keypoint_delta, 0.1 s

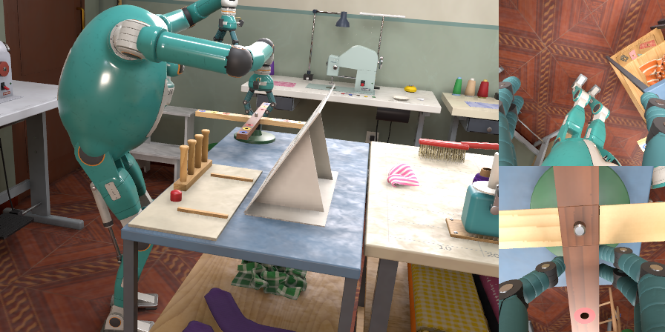R 63 423 1912, -1 100 -1, -98 0 22, 30, tips 0 -24 145, 12 23 146, -12 23 146. L -79 248 2278, 0 100 1, 64 1 -77, 126, tips 0 75 145, 12 -74 147, -12 -74 147. Base. Camera 1325, 2 31 95, 100 -7 0

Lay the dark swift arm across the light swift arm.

R500502501486500501514500495t500525490i500479492m500480493 L500500500 B500500500
